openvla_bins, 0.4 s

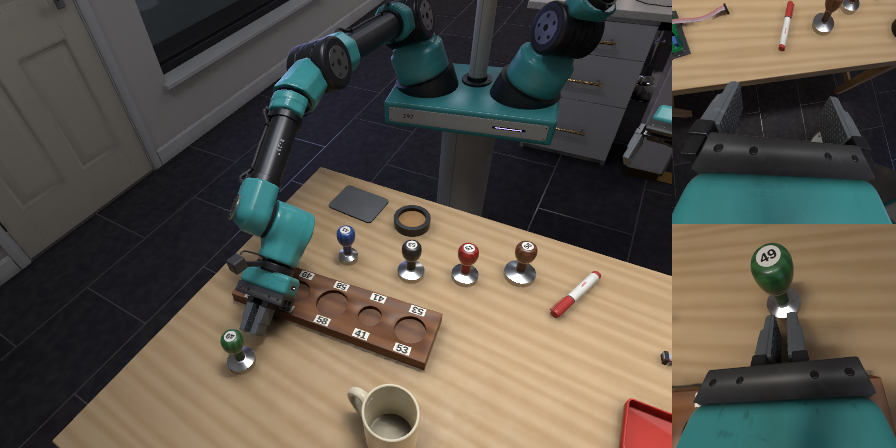R -147 184 806, -32 93 -17, -90 -24 37, 11. L 597 -108 832, -50 86 5, -66 -42 63, 94. Camera 716, -9 -71 -70

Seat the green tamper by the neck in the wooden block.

124 135 123 136 129 125 93 128 128 128 128 128 128 255
